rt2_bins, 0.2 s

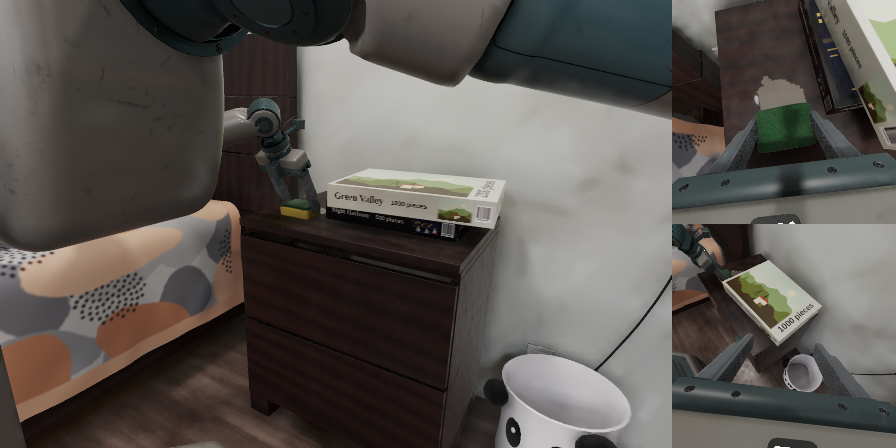R 587 -350 949, 50 46 -74, 72 -70 5, 100. L 689 211 619, 50 -3 -87, -6 -100 0, 83. Camera -134 -397 874, 82 50 -29, 52 -85 2

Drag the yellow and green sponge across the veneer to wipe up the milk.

0 130 163 127 125 132 131 56 146 132 128 128 128 128 92
